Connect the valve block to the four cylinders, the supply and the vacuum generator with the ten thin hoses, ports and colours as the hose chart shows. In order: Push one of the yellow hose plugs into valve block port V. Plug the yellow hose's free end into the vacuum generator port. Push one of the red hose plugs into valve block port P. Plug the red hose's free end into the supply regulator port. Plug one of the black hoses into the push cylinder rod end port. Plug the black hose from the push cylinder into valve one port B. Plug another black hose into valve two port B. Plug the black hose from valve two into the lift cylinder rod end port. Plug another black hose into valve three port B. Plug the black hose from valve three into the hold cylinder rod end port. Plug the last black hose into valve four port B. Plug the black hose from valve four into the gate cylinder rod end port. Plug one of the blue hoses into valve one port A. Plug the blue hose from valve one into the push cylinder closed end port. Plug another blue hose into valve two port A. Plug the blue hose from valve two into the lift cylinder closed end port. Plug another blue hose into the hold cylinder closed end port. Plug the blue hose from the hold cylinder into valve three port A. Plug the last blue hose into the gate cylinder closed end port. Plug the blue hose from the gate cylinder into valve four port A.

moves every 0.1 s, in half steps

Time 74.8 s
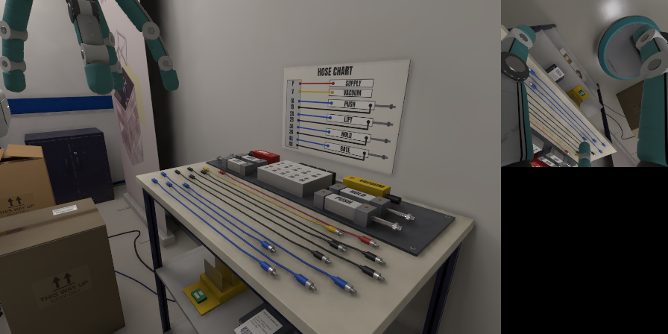C518 R452498320500600500437500578158t500410647i585472647m553573647r447573647l415472647e371389360

hold
B502496500
B506487499
R502500498 B512474497
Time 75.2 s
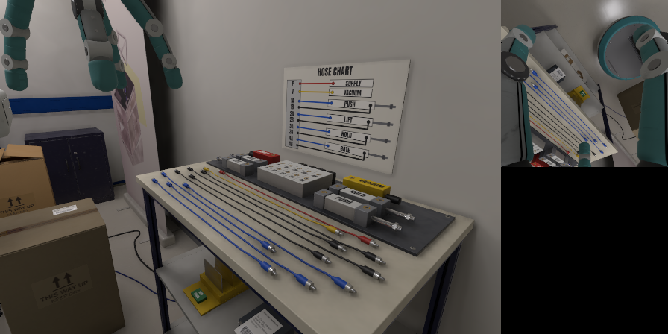C518 R454498319500600500437500578158t500410647i585472647m553573647r447573647l415472647e373389359

B517462496
B521453496
B524448496
B525446495
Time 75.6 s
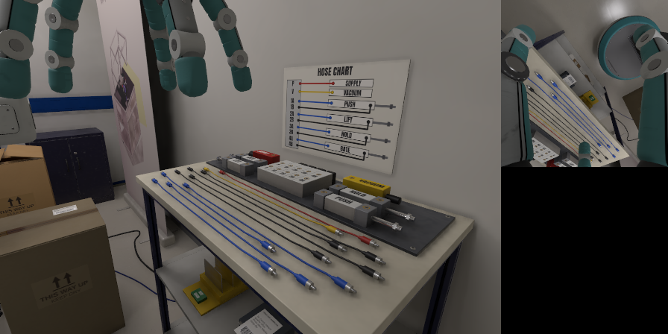C518 R473498307500600500438500578158t500410647i585472647m553573647r447573647l415472647e393389349

B524448495
B521453496
B517461497
B513472497
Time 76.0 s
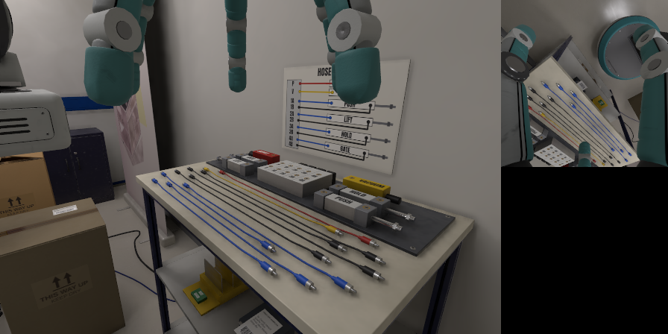C518 R495498294499600500439500579158t500410647i585472647m553573647r447573647l415472647e413389338

B507484498
hold
hold
hold
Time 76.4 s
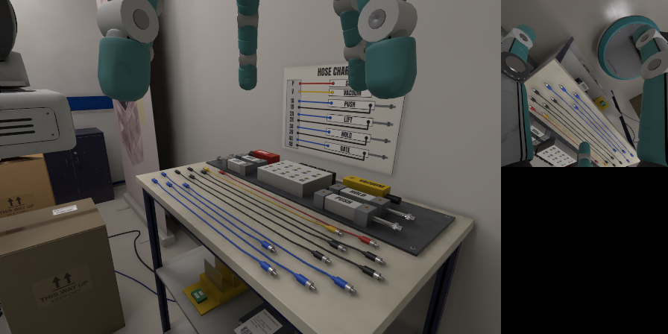C518 R496498293500600500439500579158t500410647i585472647m553573647r447573647l415472647e416389336

hold
hold
hold
hold
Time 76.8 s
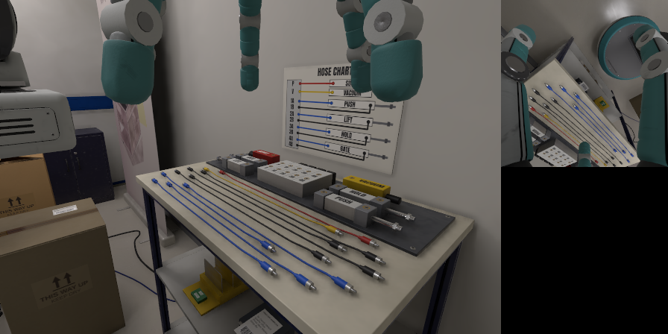C518 R497498293500600500439500579158t500410647i585472647m553573647r447573647l415472647e417389336

hold
R498502500
R498512500e500512500
R500526500e500528500
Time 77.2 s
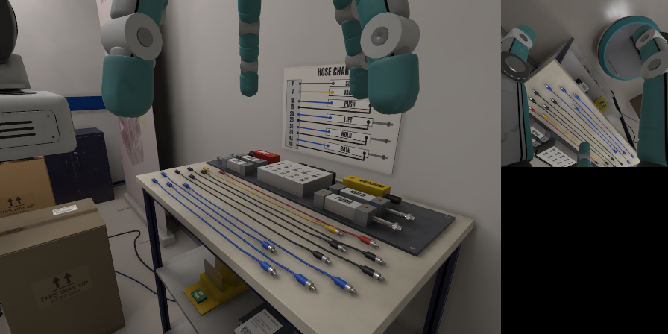C518 R497500293500600500439500579158t500410647i585472647m553573647r447573647l415472647e417390335

R500538502e500540500
R500548502e502542498
R498548502e502542498
R498544500e502540498
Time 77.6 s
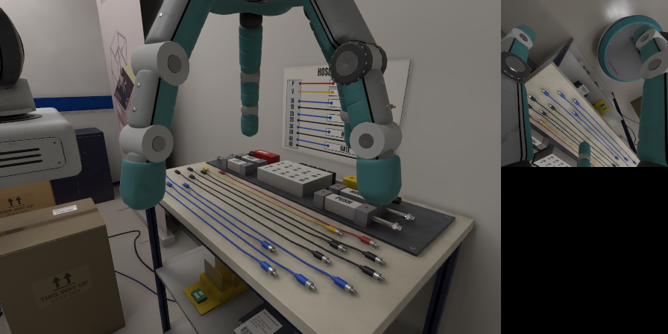C518 R497510293500600500439500579158t500410647i585472647m553573647r447573647l415472647e417399335

R498540500e500540500
R500536500e498540500
R500536500e498540500
R498538500e500540500
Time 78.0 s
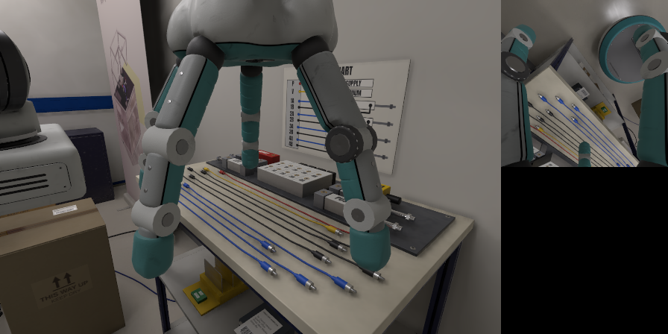C518 R497518293500600500439500579158t500410647i585472647m553573647r447573647l415472647e417408335

R498538502e500540500
R500534502e498540502
R500526500e495538503
R498512500e496522501
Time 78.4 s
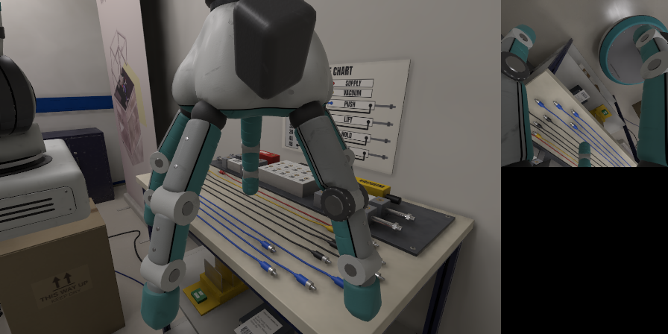C518 R497527293500600500439500579158t500410647i585472647m553573647r447573647l415472647e417417335

hold
hold
hold
hold
R492500529500504500500t500501500i499500500m499499500r501499500l501500500
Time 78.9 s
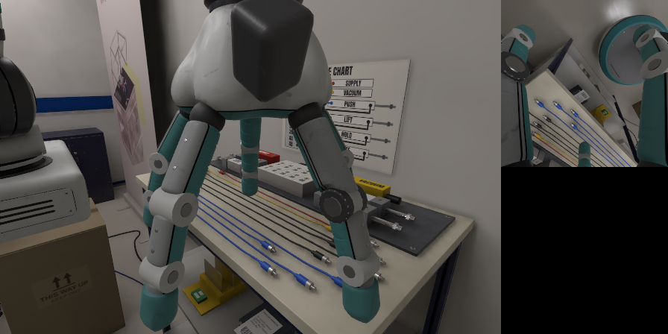C518 R497526293500600500439500579158t500410647i585472647m553573647r447573647l415472647e417418336

R483502562500512500500t500504500i496501500m497496500r503496500l504501500
R475502591500518500500t500508500i493502500m496494500r504494500l507502500
R470502609500524500500t500510500i491503500m495493500r505493500l509503500
R467502621500532500500t500510500i490503500m494492500r506492500l510503500
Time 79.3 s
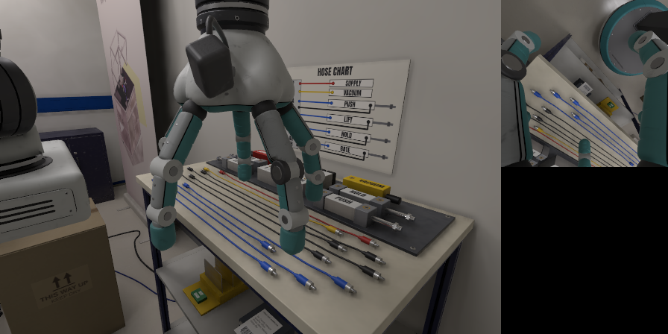C518 R492527311500600499450500587147t500419647i578474647m548566647r452566647l422474647e408416342

R464502624502536500500t500508500i490503500m494492500r506492500l510503500
R464502624502540500500t500506500i490504500m494491500r506491500l510503500
R466502626502542500500t500505500i490504500m494491500r506491500l510504500
R466502626502542500500t500505500i490504500m494491500r506491500l510504500
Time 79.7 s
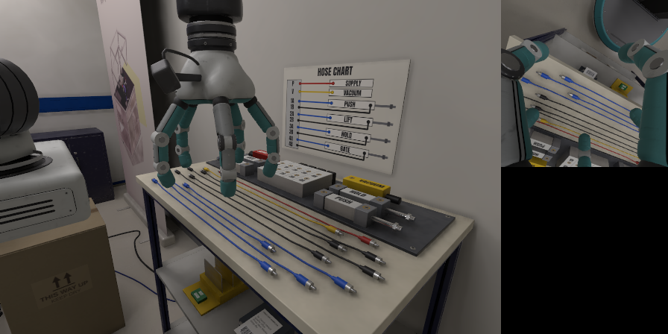C518 R484528339500600499478501598123t500428647i565479647m541555647r460555647l435479647e396415346

R466504624502544500500t500507500i490503500m494492500r506492500l510504500
R466504624504544501500t500508500i496501500m497497500r503497500l504501500
R468502627504542501500t500508500i496501500m497497500r503497500l504501500
R468502625504538501500t500498500i499500500m499499500r501499500l501500500
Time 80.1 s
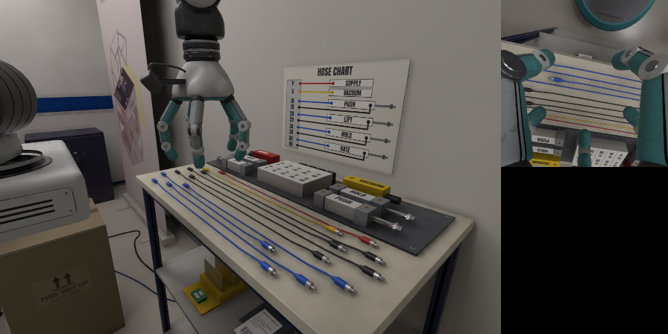C518 R478528364500600499507501600107t500436647i558481647m536549647r464549647l443481647e392415344

R469502621502536500500t500506500i485505498m491487498r509487498l516505498
R472502609502530500500t500499500i499500500m500499500r500499500l501500500
R476504596504522501500t500503500m501501500r499501500
R481502578504516501500t500503499
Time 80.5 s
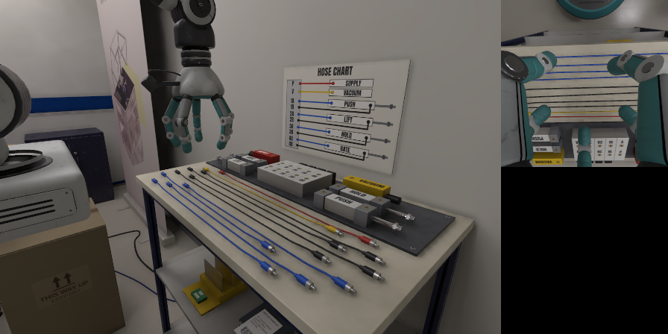C518 R470529392501600499534501594099t500438647i553483647m533545647r467545647l447483647e396415344

R483500560504512503500
R491498533t500502500
R499500510
hold
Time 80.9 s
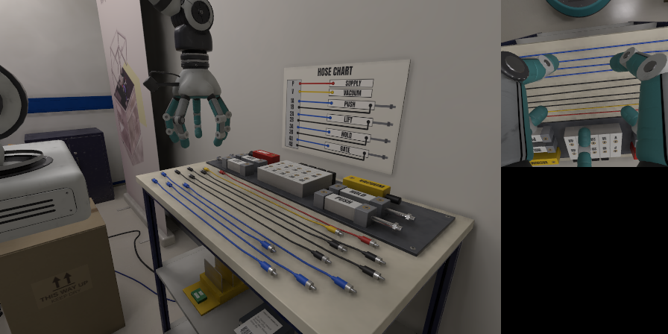C518 R468529400500600500539500592099t500442647i555482647m534546647r466546647l445482647e399415346

hold
R501498496500500500500
hold
R498500514t500503500i497501500m498497500r502497500l503501500
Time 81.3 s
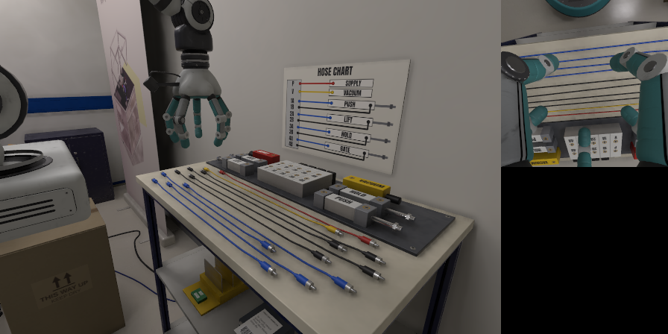C518 R468529400500600500539500592099t500442647i555482647m534546647r466546647l445482647e399415346

R496500542t500507500i494502500m496494500r504494500l506502500
R495498562t500510500i491503500m494492500r506492500l509503500
R492498572500502500500t500511500i489504500m493491500r507491500l511504500
R492498574500510500500t500511500i489504500m493491500r507491500l511504500
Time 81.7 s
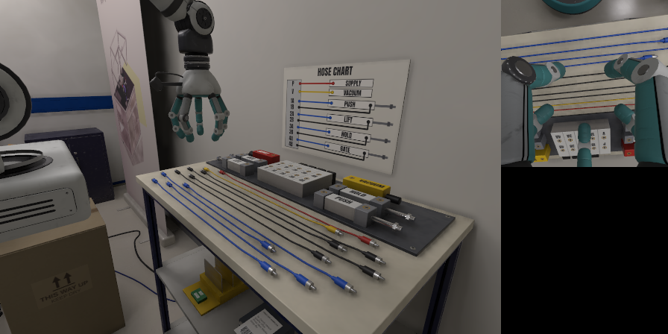C518 R467529415500600499540501592076t500454647i545485647m527537647r473537647l455485647e404415351

R491498576500522500500t500511500i489504500m493491500r507491500l511504500
R493498576500532502500t500511500i489504500m493491500r507491500l511504500
R494498574498538502500t500511500i489504500m493490500r507490500l511503500
R492498574497544504500t500511500i489503500m493490500r507490500l511503500
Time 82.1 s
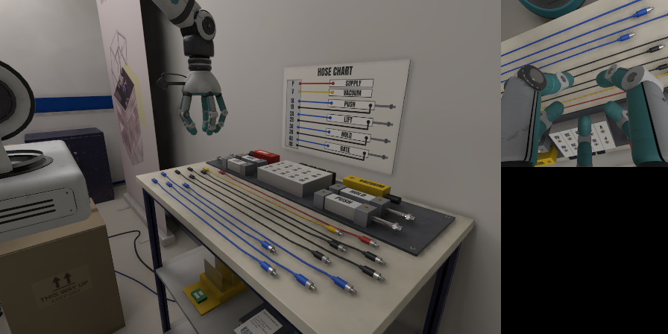C518 R465529432499600497562503578048t500468647i532490647m519526647r481526647l468490647e410417361

R492498574499548504500t500510500i489503500m493490500r507490500l511503500
R494498574499552504500i494502499m497495499r503495499l506502499
R492496572497554504500t500505499i493502499m497496499r503496499l506502499
R492498572497556504500t500504498i494502498m497496498r503496498l506502498
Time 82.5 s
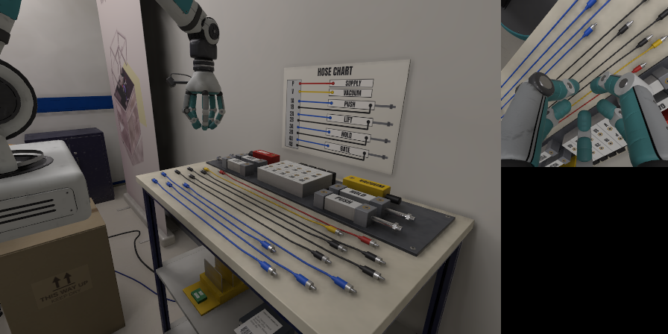C518 R463529449495600496588507547030t500477646i523493647m514519646r486519646l477492647e416421373

R494498574499560504500t500502500i499500500m499499500r501499500l501501500
R492498574501562506500i499500500l501500500
R492496572501562506500t500503499i495502498m498497498r502497498l504502498
R492500572501560506500t500499500i499500500m500500501r500500501l501500500
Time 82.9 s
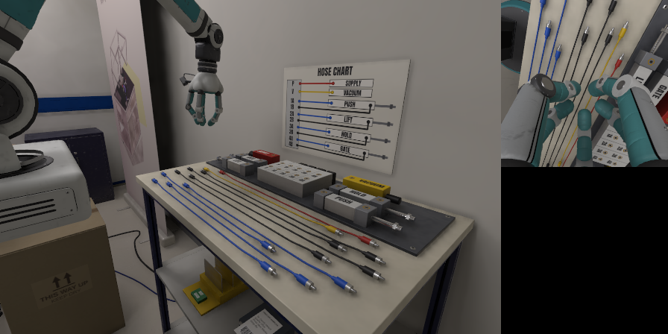C518 R461529466489599499599511502024t500480646i519494645m512516645r488516645l480494645e420427384

R492506572503560507500t500499501
R492516568503560505500t500499501m501501501
R494532560503558505500l499500501
R495548546503554505500
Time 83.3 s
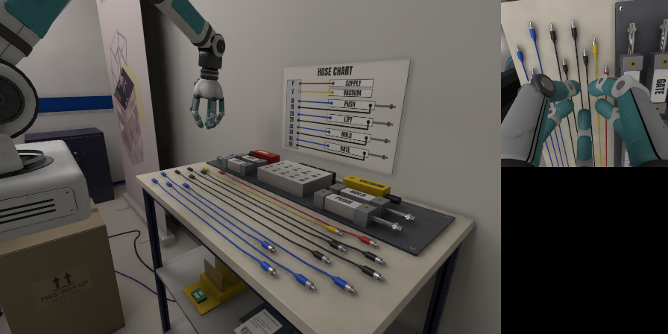C518 R459535481486599506590515459027t500478647i520493646m513517646r487518647l479493646e423433393

R496562530503552505500
R498570516506548503500
R499574504506544503500
R501574496504538503500
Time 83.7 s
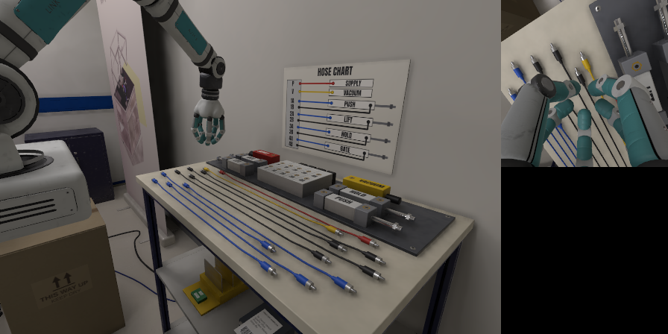C518 R459551485487598513569519430027t500479647i520493646m513517646r487518647l479493647e426438398

R499572494504532503500
R499564496504522501500
R501550496502510500500
R501532496
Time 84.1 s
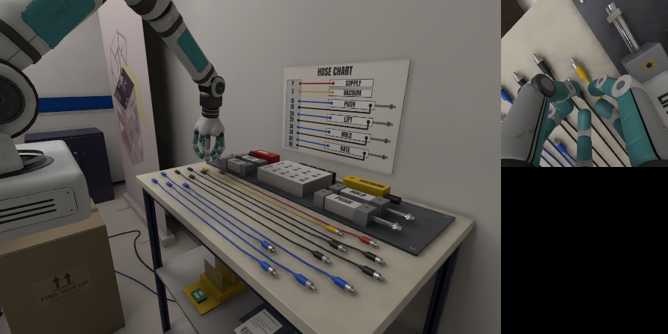C518 R459564485488598516559520422027t500479647i520493646m513517646r487518647l479493647e428442402

hold
hold
hold
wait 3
R499496496
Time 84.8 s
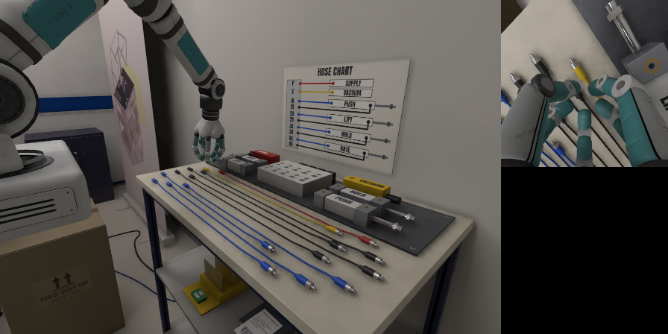C518 R459565485488598516559520422027t500479647i520493646m513517646r487518647l479493647e428443402

hold
hold
hold
R503506496489500490500
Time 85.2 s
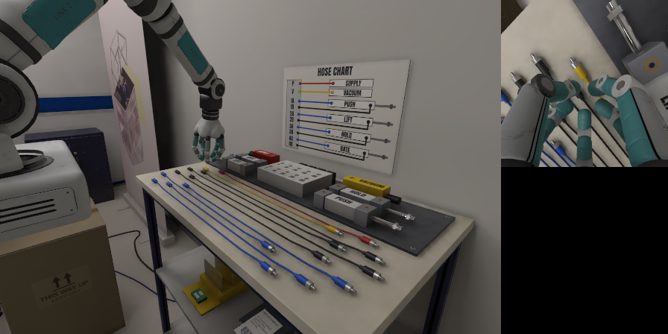C518 R459565485489598515559519422027t500479647i520493646m513517646r487518647l479493647e428442402

R507516495476500482500
R505518497473500480500
R505514497473500478500
R501514496473500478500
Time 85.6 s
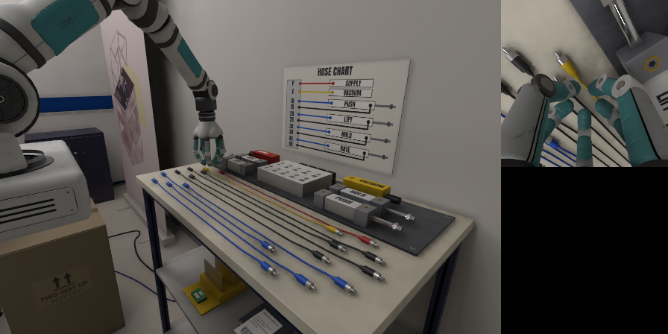C518 R461569484504600494560493420027t500479647i520493646m513517646r487518647l479493647e426448408

R500516498475502480500
R502520498482502485500
R500522498489500490500
R501514496
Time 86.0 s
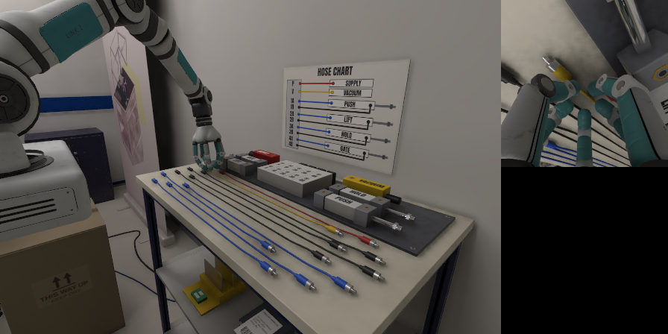C518 R462574483513597482558477422027t500479647i520493646m513517646r487518647l479493647e424455415

R498504498
R493498505t500499500
R486498512
R486498516
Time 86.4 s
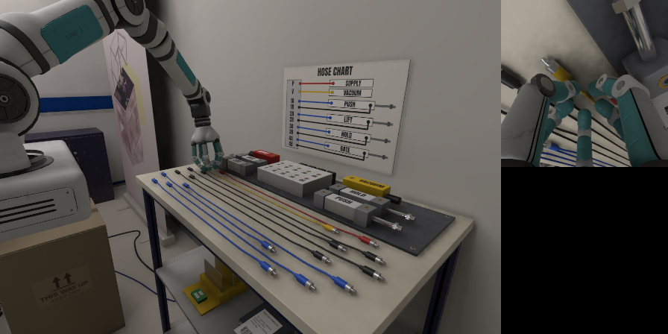C518 R460574485514597482558478422027t500479646i520493646m513517646r487518647l479493647e423456416

R486498516t500499500
R486498514t500499500
R486498514
R486498514
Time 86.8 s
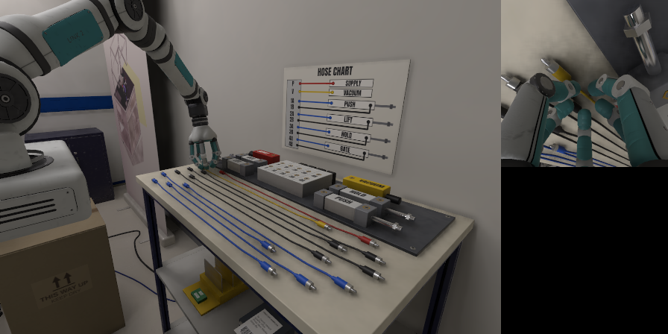C518 R457574489514597482558477422027t500479646i520493646m513517646r487518647l479494647e422458418

R488498514
R488498514t500499501
R488496512
R493488507506500503500t500499501
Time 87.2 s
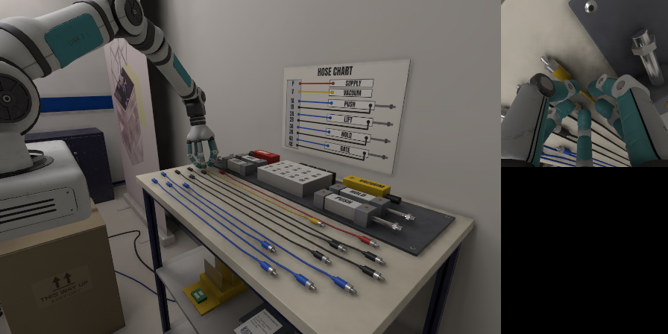C518 R454574493513598482558478422027t500478647i520493646m513517646r487518647l479494647e420460419

R498482500511500508500
R501482496518500513500
R501488494524500518500t500501499
R503490494525500520500
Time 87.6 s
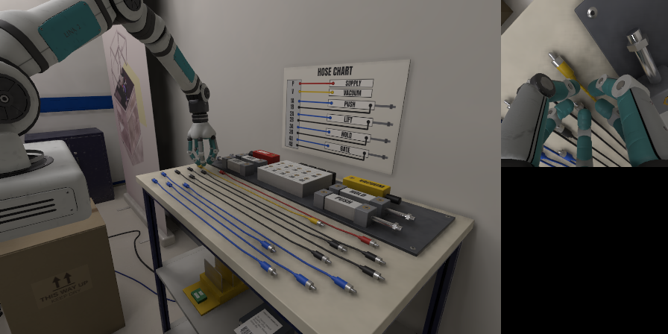C518 R454571493505600495560493420028t500478647i520493646m513517646r487518647l479494647e422454415

R503490496525500520500
R501490496525500520500
R499488496524500518500
R492480499517500510500
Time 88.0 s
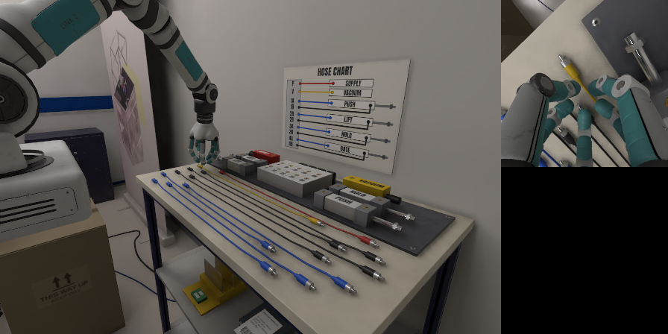C518 R454569493490598515559518421027t500478646i520493646m513517646r487518647l479494647e426448409

R486476502507500505500
R488484500
R496492499
hold
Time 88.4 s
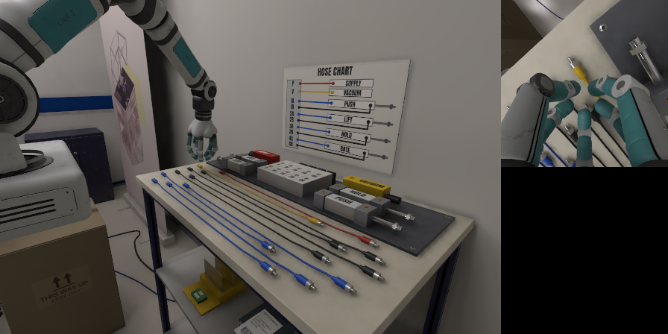C518 R452566494488598516559520421027t500478646i520493646m513517646r487518647l479494647e425446407

hold
R493506509
R487516520
R487526522
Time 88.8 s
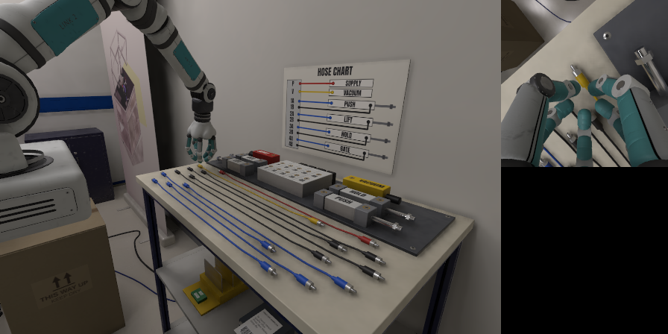C518 R450569497488598516559520421027t500478646i520493646m513517646r487518647l479494647e425448409

R492530517500502500500
R495528507
R498522502502500500500
R498516498
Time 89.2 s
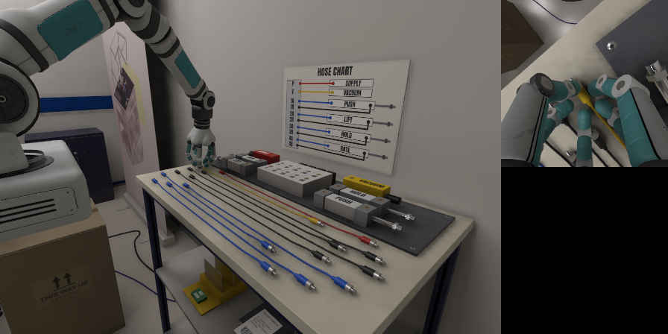C518 R449575500488598516558520421027t500478646i520493646m513517646r487518647l479494647e425453413

R498510498
R500504498
Rt500499501
R498502498
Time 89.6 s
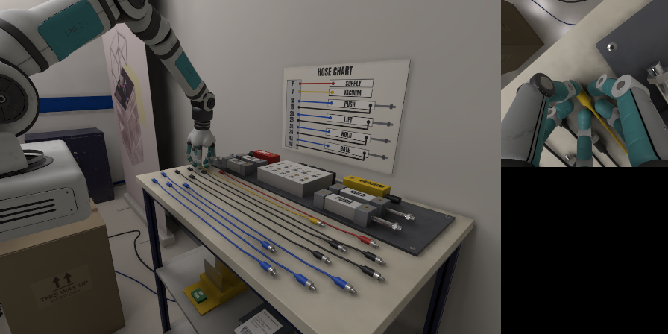C518 R449576500488598517558521421027t500479646i520493646m513517646r487518647l479494647e426453413

R494502499
R494504501
R493502503t500497502
hold
